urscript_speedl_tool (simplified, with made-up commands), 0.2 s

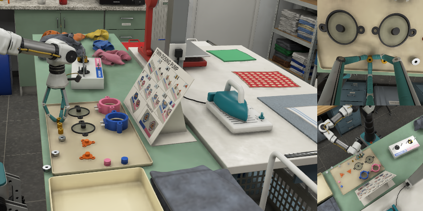R -357 730 1465, 0 100 0, -17 0 -99, 16, tips 0 -15 199, 12 7 199, -12 7 199. Base. Camera 752, 3 40 92, 100 -7 0

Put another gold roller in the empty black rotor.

speedl(in_tool([-0.005, -0.013, -0.088, 0.00, 0.00, 0.00]), a=5)
rq_move(254)
set_thumb([0.000, 0.006, -0.001])
set_index([0.000, 0.000, 0.000])
set_middle([0.000, 0.000, 0.000])
set_base([0.000, 0.000, 0.00])
